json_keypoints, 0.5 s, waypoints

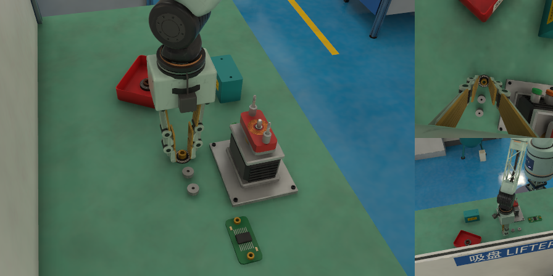R 661 534 29, 0 0 -100, -25 -97 0, 32. Base. Camera 102 818 732, 58 -36 -73, -50 -87 3
{"arm": {"points": [660.0, 534.2, 148.9, 667.1, 559.7, 29.0, 654.0, 509.3, 28.8]}, "base": [0.0, 0.0, 0.000]}

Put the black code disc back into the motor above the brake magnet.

{"arm": {"points": [659.1, 533.8, 149.1, 663.3, 548.2, 29.2, 656.0, 520.0, 29.1]}, "base": [0.1, 0.0, 0.000]}
